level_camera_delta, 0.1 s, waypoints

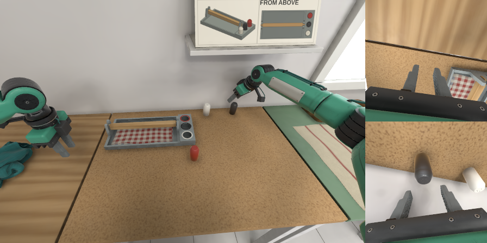R 283 463 706, -28 87 41, -83 -1 -56, 58. L -384 409 318, 0 100 0, -7 0 100, 30. Base. Head -4 42. Camera 561, 0 67 74, 100 0 0

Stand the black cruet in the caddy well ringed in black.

R500530498500501500500 L500500500500499500500 B500500500 E499500
